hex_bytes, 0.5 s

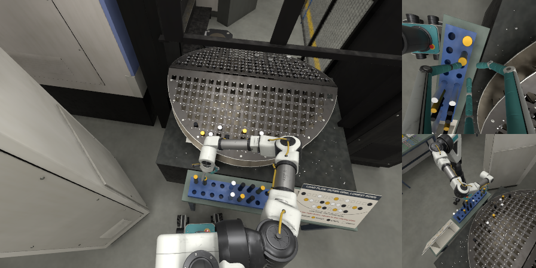R 32 1167 359, 1 100 2, 42 -2 91, 43, tips 0 -28 199, 24 14 199, -24 14 200. Base. Camera 1366, 0 88 48, 100 0 0

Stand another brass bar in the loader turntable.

81179785480A7FD7FFC0C800800800800800800800800800800800800
